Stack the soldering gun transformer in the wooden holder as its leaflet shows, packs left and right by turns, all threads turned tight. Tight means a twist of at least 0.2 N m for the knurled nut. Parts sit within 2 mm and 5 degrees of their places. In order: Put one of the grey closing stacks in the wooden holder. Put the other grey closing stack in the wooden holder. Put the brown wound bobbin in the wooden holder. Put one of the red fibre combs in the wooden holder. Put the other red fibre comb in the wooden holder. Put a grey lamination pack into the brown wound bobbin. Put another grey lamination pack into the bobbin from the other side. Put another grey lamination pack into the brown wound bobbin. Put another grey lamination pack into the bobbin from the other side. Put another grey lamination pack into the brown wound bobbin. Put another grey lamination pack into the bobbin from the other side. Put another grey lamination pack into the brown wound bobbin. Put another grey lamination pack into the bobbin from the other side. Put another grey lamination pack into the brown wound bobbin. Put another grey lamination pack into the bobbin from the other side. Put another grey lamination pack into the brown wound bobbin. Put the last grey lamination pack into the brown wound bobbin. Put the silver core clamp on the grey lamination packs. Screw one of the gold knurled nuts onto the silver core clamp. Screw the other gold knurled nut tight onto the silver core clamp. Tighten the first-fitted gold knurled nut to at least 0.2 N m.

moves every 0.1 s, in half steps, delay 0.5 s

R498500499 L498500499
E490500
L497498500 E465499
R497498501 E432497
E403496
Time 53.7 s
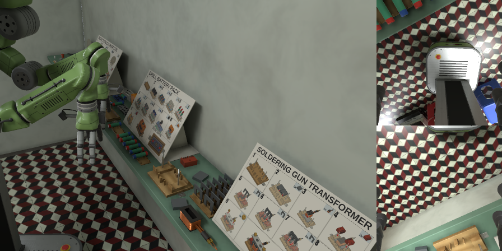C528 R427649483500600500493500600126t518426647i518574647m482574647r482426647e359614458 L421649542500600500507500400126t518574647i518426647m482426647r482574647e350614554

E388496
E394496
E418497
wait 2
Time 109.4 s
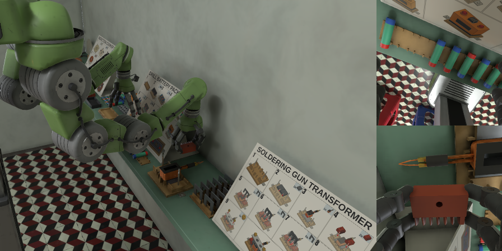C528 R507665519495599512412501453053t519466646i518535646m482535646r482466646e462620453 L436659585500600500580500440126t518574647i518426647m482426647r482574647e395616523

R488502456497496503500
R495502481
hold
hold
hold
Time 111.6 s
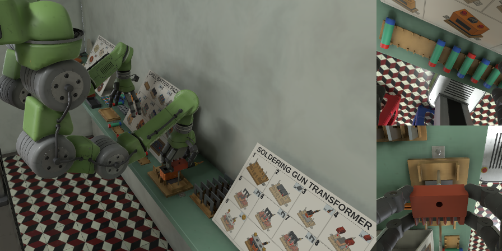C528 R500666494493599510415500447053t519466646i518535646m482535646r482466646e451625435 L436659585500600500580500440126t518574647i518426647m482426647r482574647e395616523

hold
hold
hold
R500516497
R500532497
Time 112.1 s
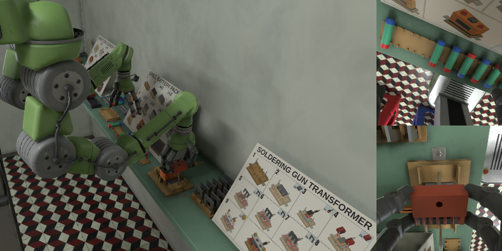C528 R500668494494599510415500447053t519466646i518535646m482535646r482466646e450626435 L436659585500600500580500440126t518574647i518426647m482426647r482574647e395616523

R500542497
R500542497
R500536497
R500528497
R498522499
R498516499
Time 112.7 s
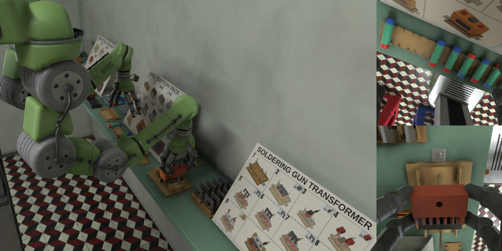C528 R500673494494599510415500447053t519466646i518535646m482535646r482466646e450628435 L436659585500600500580500440126t518574647i518426647m482426647r482574647e395616523

R498508496
hold
R500500497
hold
Rt500525493i500463487m500463487r500536488
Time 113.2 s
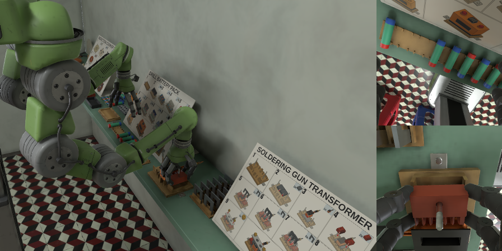C528 R500682494494599510415500447053t519466646i518535646m482535646r482466646e449631434 L436659585500600500580500440126t518574647i518426647m482426647r482574647e395616523

Rt500509499i500486498m500486498r500513498
Rt500499500i500500501m500501500r500500501
Rt500499500i500501500m500501500r500499500
Rt500499500i500501500m500501500r500499500
Rt500499500i500501500m500501500r500499500
Rt500496500i500504500m500504500r500496500
Rt500495500i500504500m500504500r500496500
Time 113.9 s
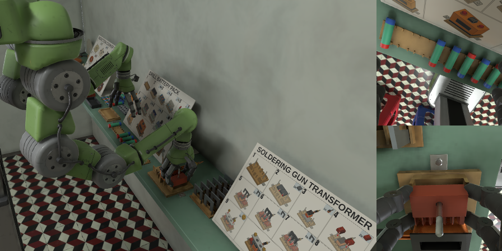C528 R500683494494599510415500447055t519464646i518536647m482536647r482464647e449631434 L436659585500600500580500440126t518574647i518426647m482426647r482574647e395616523

Rt500497501
R498496499m500501500
R498476499
R501456493
R514452462
R531458429497500500500
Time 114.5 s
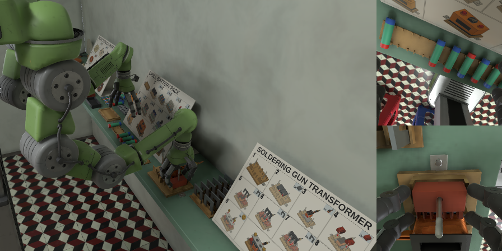C528 R500683494494599510415501447065t519459646i518540647m482540647r482460647e449631434 L436659585500600500580500440126t518574647i518426647m482426647r482574647e395616523

R539468410496500499500
R541474404494500498500
R542476403494500498500
R544478401494500498500
R544478401494500498500
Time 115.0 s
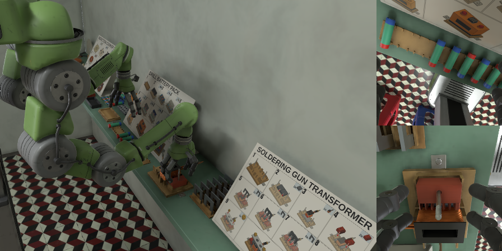C528 R502674488495599510415501447066t519459647i518541647m482541647r482459647e449628432 L436659585500600500580500440126t518574647i518426647m482426647r482574647e395616523

R541478401494500498500
R541478401495500496500
R542478403494500495500
R542478403493500496500
R541478404494500498500
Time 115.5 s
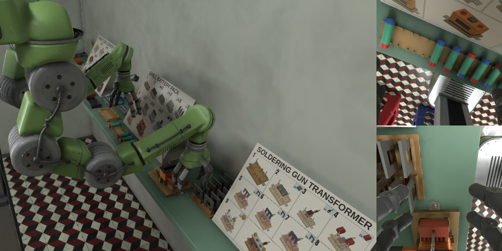C528 R514667463497600506415500447066t519459647i518541647m482541647r482459647e450623425 L436659585500600500580500440126t518574647i518426647m482426647r482574647e395616523

R535480417494500498500
R527484437
R514490465
hold
hold
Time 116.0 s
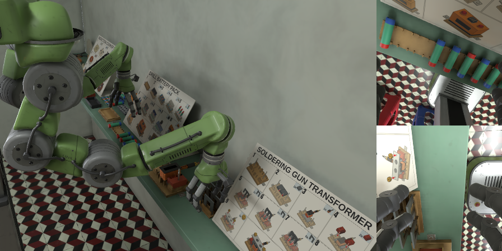C528 R526662437499600502415500447066t519459647i518541647m482541647r482459647e454618421 L436659585500600500580500440126t518574647i518426647m482426647r482574647e395616523

R497500500
hold
B500504500
B500511500
B500520501
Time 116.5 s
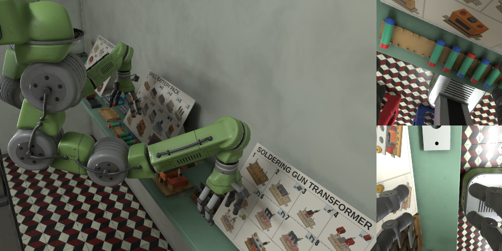C528 R531659425500600500415500447066t519459647i518541647m482541647r482459647e457616419 L437659585500600500580500440126t518574647i518426647m482426647r482574647e395616523

B500528501
R494494508 B500535501
B500541501
B500547502
B500553502
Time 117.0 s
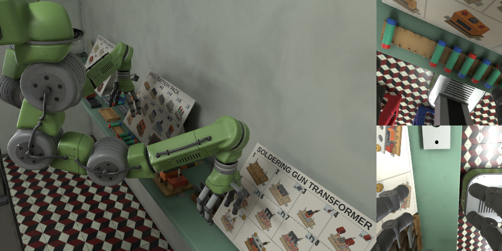C528 R530659427500600500415500447066t519459647i518541647m482541647r482459647e455616423 L436658586500600500580500440126t518574647i518426647m482426647r482574647e393616526

B499557502
B499561502
B500563502
B500565502
B500565502
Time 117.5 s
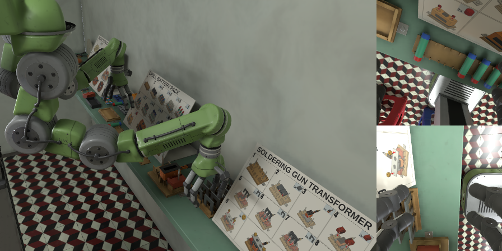C528 R519659447500600500415500447066t519459647i518541647m482541647r482459647e443616443 L423658606500600500581500441126t518574647i518426647m482426647r482574647e380616547

B500565502
B500563502
B500561502
B500558502
B500553501
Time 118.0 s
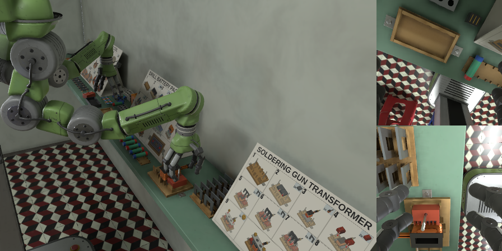C528 R501659478500600500416500446066t519459647i518541647m482541647r482459647e425616473 L404659636500600500581500441126t518574647i518426647m482426647r482574647e362616576

B499548501
B499542501
B500535502
B500527501
B500520501
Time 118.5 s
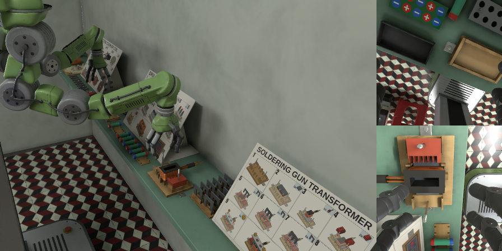C528 R484659507500600500416500446066t519459647i518541647m482541647r482459647e408616501 L386659665500600500581500442126t518574647i518426647m482426647r482574647e344616604

B500512500
hold
hold
L500498494500498500500t500499500i500501500m500501500r500499500
L497502500500490500500t500494500i500506500m500506500r500494500
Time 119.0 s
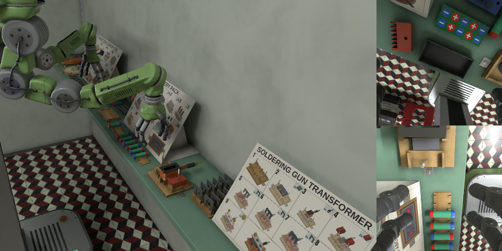C528 R473659525500600500416500445066t519459647i518541647m482541647r482459647e399616516 L375659681500600500582500442126t518574647i518426647m482426647r482574647e335616619

L493510508500482500500t500488500i500512500m500512500r500488500e499500502
L488518514500468500500t500489500i500511500m500511500r500489500e499502502
L485522514500458500500t500491500i500511500m500511500r500489500
L485524514500452500500t500494500i500511500m500511500r500489500
L488524514501450498500t500495500i500511500m500511500r500489500
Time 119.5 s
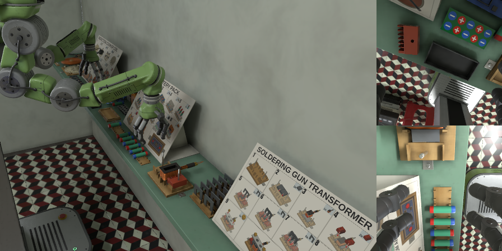C528 R473659525500600500416500445066t519459647i518541647m482541647r482459647e398616517 L374659682500600500583500444126t518573647i518427647m482427647r482573647e334616620

L488524514501450498500t500495500i500511500m500511500r500489500
L485524514502450501500t500493500i500511500m500511500r500489500
L485526514502448501500t500492500i500504500m500504500r500496500
L485526514500448500500t500492500i500504500m500504500r500496500
L487524515501450498500t500492500i500503500m500503500r500497500
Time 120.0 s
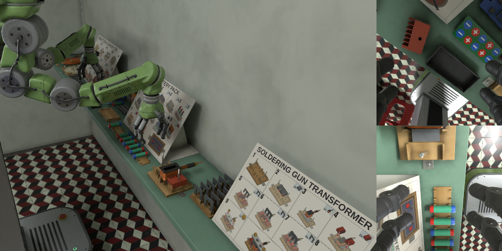C528 R472659526500600500416500445066t519459647i518541647m482541647r482459647e398616517 L371664686500600499597500476096t518558647i518445647m482445647r482555647e334619621

L487526515501450498500t500495500i500514499m500514499r500486499
L485526514500448500500t500502500i500501500m500501500r500499500
L485524514500450500500t500498500i500498500m500498500r500502500
L488524514502452501500i500495500m500495500r500505500
L489522512502454501500
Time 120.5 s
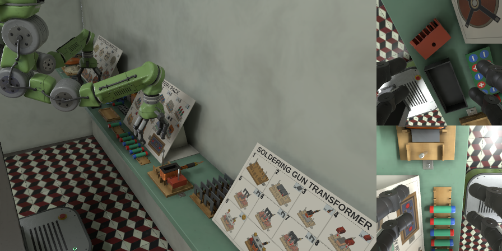C528 R473659526500600500416500445066t519459647i518541647m482541647r482459647e398616517 L368671690500600500597500524075t518547647i518456647m482456647r482544647e333625623

L489518509501464498500
L492512506501474498500
hold
L497500500500496500500
hold
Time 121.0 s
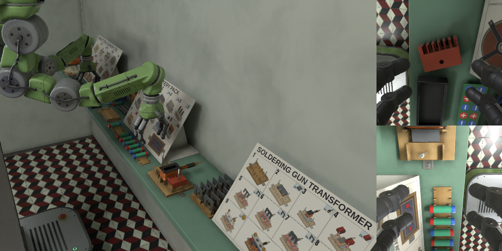C528 R473659526500600500416500445066t519459647i518541647m482541647r482459647e398616517 L365679694500600500576500565068t518542647i518458647m482458647r482542647e333629625

hold
hold
hold
hold
L497498500
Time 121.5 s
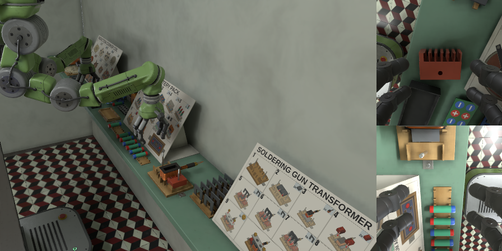C528 R473659526500600500416500445066t519459647i518541647m482541647r482459647e398616517 L364681696500600500564500577067t518542647i518458647m482458647r482542647e333630626

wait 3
L499514502500498500500
L499528502
L499532502500498500500
L500530500
L500528500
L498524499t500497500i500503500m500503500r500497500
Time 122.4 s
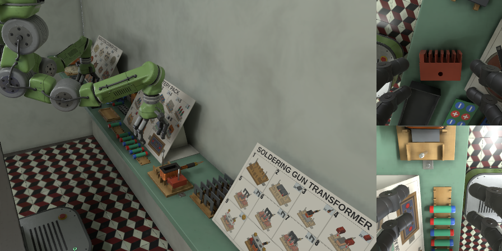C528 R473659526500600500416500445066t519459647i518541647m482541647r482459647e398616517 L363681696500600500564500577067t518542647i518458647m482458647r482542647e333630626

L498514499t500492500i500508500m500508500r500492500
Lt500497500i500505500m500505500r500495500
Lt500485497i500522496m500522496r500478496
Lt500472491i500539487m500538487r500462487
Lt500463486i500549478m500549478r500450478
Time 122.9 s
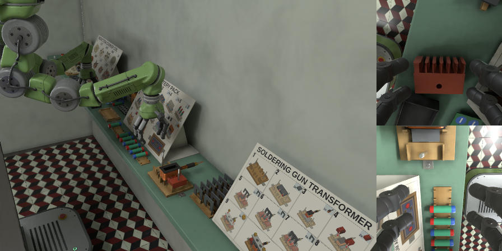C528 R473659526500600500416500445066t519459647i518541647m482541647r482459647e398616517 L363690696500600500563500578067t518542647i518458647m482458647r482542647e333633626

hold
Lt500466487
Lt500467488i500548479m500547479r500454480
L498496499t500468489i500547480m500546480r500455481
L498486499
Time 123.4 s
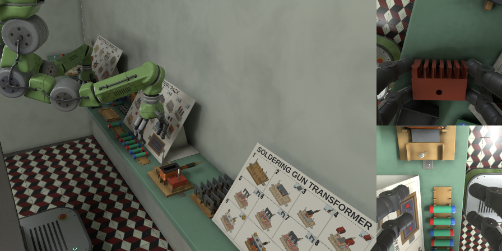C528 R473659526500600500416500445066t519459647i518541647m482541647r482459647e398616517 L364691696500600500563500578053t518534646i518465646m482465646r482534646e333633626

L498472499i500546481m500546481
L498450499
L498432499
L500430497t500469489m500545481r500456482
L500442497
L498468499
hold
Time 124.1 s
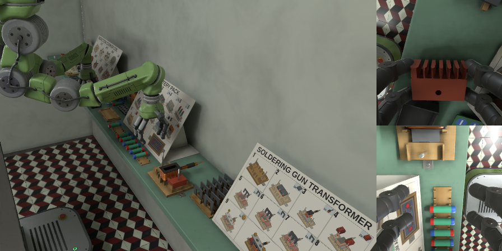C528 R473659526500600500416500445066t519459647i518541647m482541647r482459647e398616517 L363687696500600500563500578053t518534646i518465646m482465646r482534646e333631626

hold
hold
hold
B500497500
B500489500
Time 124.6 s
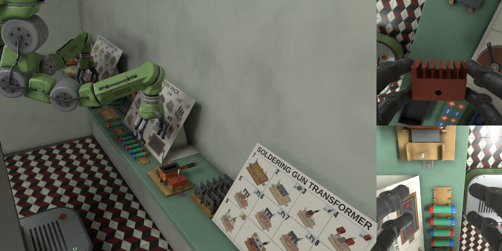C528 R473659526500600500416500445066t519459647i518541647m482541647r482459647e398616517 L363674696500600500563500578053t518534646i518465646m482465646r482534646e333627627

L500496497 B500480500
B500471500
B500464500
B500457500
B500451499
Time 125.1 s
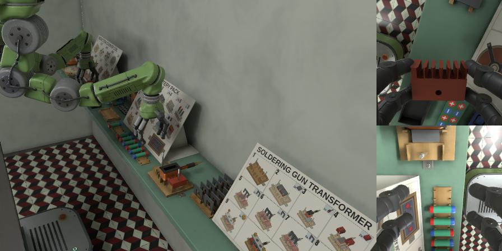C528 R473659525500600500416500445066t519459647i518541647m482541647r482459647e399616516 L364674695500600500563500578053t518534646i518465646m482465646r482534646e334627626

B500446499
B500442500
B500439500
B500436500
B500434500
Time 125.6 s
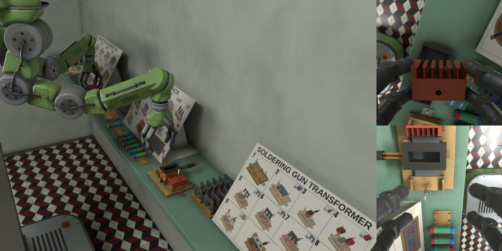C528 R484659507500600500416500445066t519459647i518541647m482541647r482459647e410616498 L376674677500600500563500578053t518534646i518465646m482465646r482534646e345627608

B500434500
L500498497 B500435499
B500437499
B500440500
B500444500
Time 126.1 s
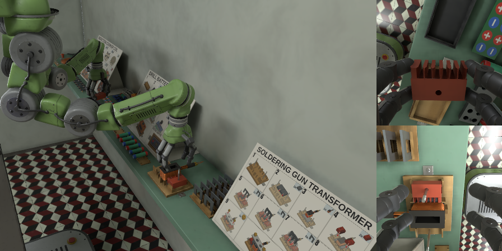C528 R502659478500600500416500445066t519459647i518541647m482541647r482459647e428616470 L393674649500600500563500578053t518534646i518465646m482465646r482534646e363627580

B500448500
B500454500
B500461500
B500468499
B500475499
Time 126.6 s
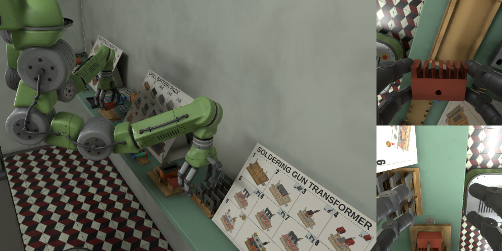C528 R520659449500600500416500445066t519459647i518541647m482541647r482459647e446616441 L412673620500600500563500577053t518534646i518465646m482465646r482534646e381627551

B500483500
B500491500
hold
hold
hold
